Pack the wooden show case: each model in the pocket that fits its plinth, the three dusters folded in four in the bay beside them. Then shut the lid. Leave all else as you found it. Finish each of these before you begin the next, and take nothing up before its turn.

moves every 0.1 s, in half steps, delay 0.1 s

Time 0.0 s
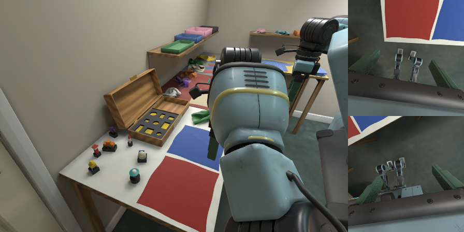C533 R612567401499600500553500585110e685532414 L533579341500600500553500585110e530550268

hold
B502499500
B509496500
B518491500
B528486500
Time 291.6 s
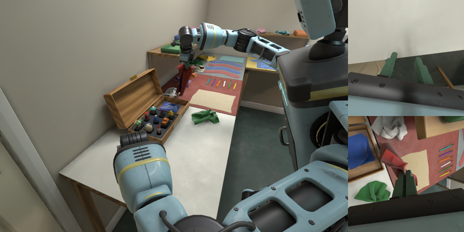C533 R518580518514585551531447579003e586536489 L476634337500600499573500431040e511567270

R463506511510500497500e460506470
R479504502
hold
hold
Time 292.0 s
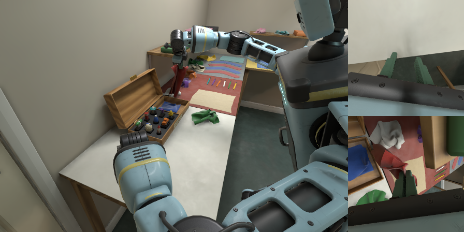C533 R511581520516582555530443576003e580537485 L476634337500600499573500431040e511567270

hold
R500502500502500501500
hold
R500500500
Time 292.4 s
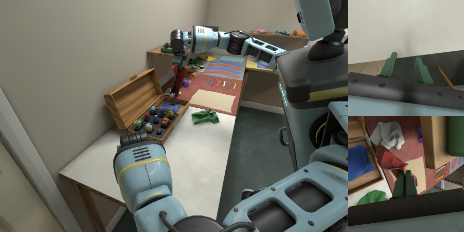C533 R511581520515582556530442576003e581537485 L476634337500600500573500431040e511567270

hold
hold
hold
hold
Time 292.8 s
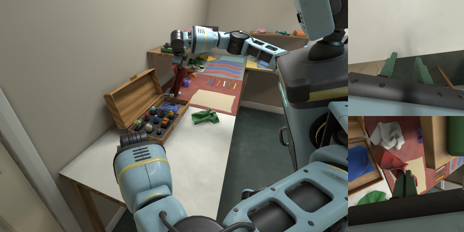C533 R511581520515582556530442576003e581537485 L476634337500600500573500431040e511567270

hold
hold
hold
hold
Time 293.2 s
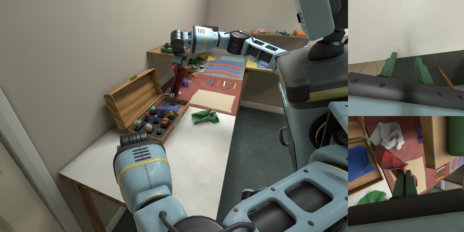C533 R511581520515582556530442576003e581537485 L476634337500600500573500431040e511567270

hold
hold
hold
hold
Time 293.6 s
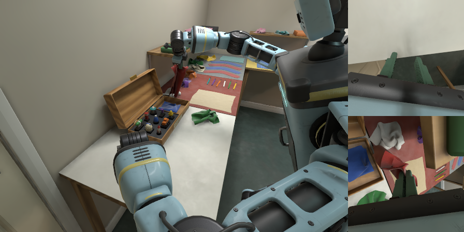C533 R511581520515582556530442576003e581537485 L476634337500600500573500431040e511567270

hold
hold
hold
R500500500497500500500
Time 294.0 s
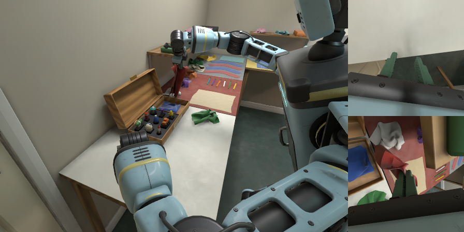C533 R511581520515582556530442576003e581537485 L476634337500600500573500431040e511567270

R507498500493500503500
R519498501488500506500
R530496502482498512500
R538494502476498513500
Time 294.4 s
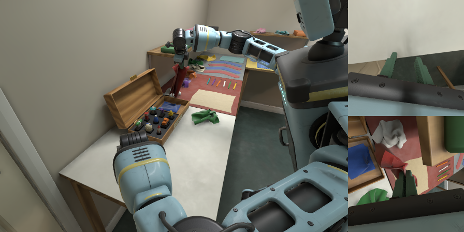C533 R515581520511587549532450581003e586536490 L476634337500600500573500431040e511567270

R534494504474500513500
R524496507471500514500
R514500508471498514500
R510500507472500512500
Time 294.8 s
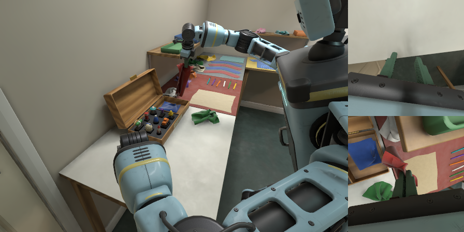C533 R520580522501595530536471589003e596538495 L476634337500600500573500431040e511567270

R507500507472500512500
R506500509472500512500
R506500512472500512500
R506498512471500514500
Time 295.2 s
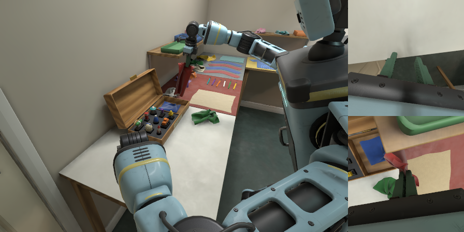C533 R522580523493599509537494593003e599540497 L476634337500600500573500431040e511567270

R506498512471500514500e509504504
R508498510472500512500
R506496509476500510500
R506502509480500508500
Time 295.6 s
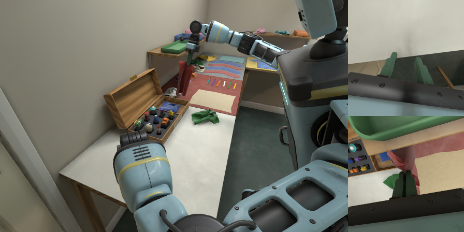C533 R523580526484598489537516592003e600541498 L476634337500600499573500431040e511566270

R503496507484500509500
R504498505488500506500
hold
hold
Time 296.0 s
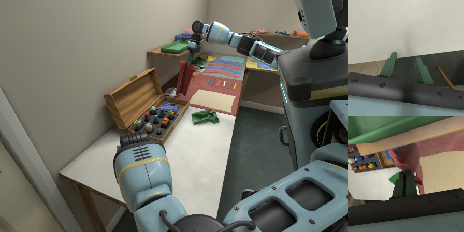C533 R524579527480596480536526590003e600542498 L476634337500600499573500431040e511566270

hold
hold
hold
hold
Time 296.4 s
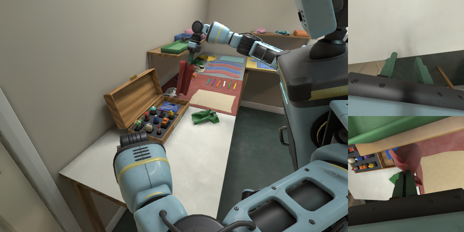C533 R524579527480596480536526590003e600542498 L476634337500600500573500431040e511566270

hold
hold
hold
hold
hold
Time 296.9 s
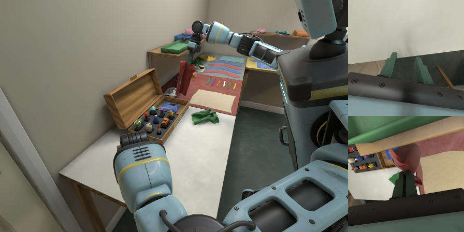C533 R524579527480596480536526590003e600542498 L476634337500600500573500431040e511566270

hold
hold
hold
R500506500500506500500
R500514503501514498500
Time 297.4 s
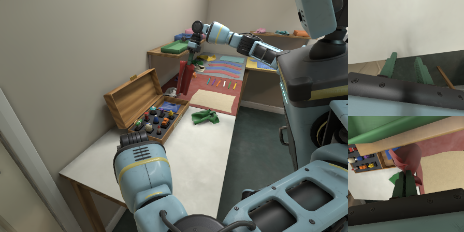C533 R524579527480596481536526590003e600542498 L476634337500600500573500431040e511566270

R502522504502522497500
R500526503503526495500
R499528504503530495500
R499530502503530495500
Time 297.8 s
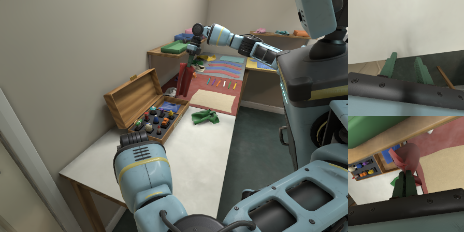C533 R524584527480597486551523583003e603544500 L476634337500600500573500431040e511566270

R497526493506526495500
R493520483508522496500
R488512472507514497500e508494503
R485506465507506497500 Le498496499
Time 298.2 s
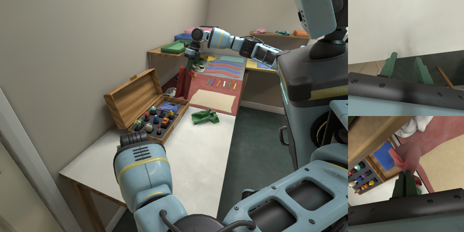C533 R523589525481598495566517573003e605545500 L476633337500600500573500431040e511567270

R483500461507502497500
R481498460507500497500
R484506460505500496500
R483504461505500496500
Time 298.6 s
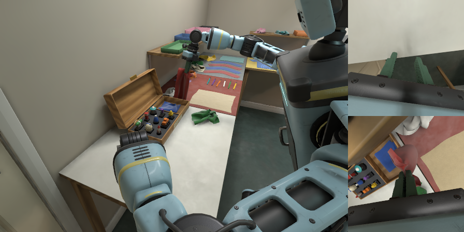C533 R519590517483599500568512573003e604544500 L476634337500600500573500431040e511566270

R482504463505498496500
R479506463508496496500
R477508467508496496500
R475508466506494495500
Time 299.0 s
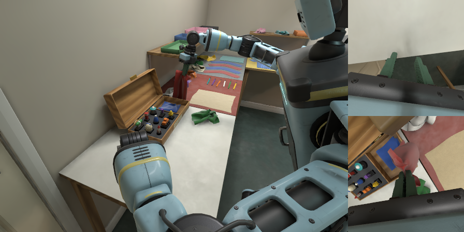C533 R515591509486599505567506574003e599544498 L476634337500600499573500431040e511566270

R474508467506494495500
R474508467507494497500
R476506471507494497500
R480504476507496497500
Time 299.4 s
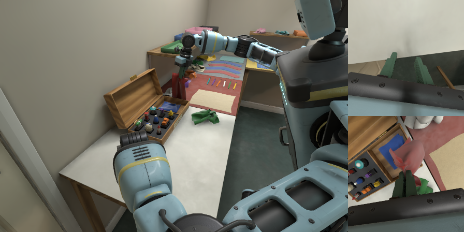C533 R510593502488599509564501577003e593544495 L476634337500600499573500431040e511566270

R484504481504496498500
R489504488
R495502494501498498500
hold
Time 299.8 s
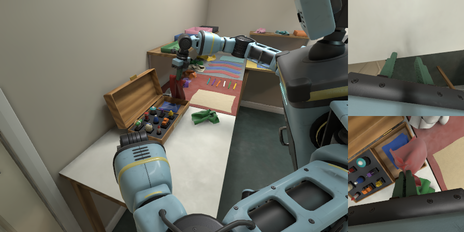C533 R507593499490599511562498579003e590544493 L476634337500600499573500431040e511566270

hold
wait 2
R496504495500498500500
R491510489500496500500
R484518481501492498500
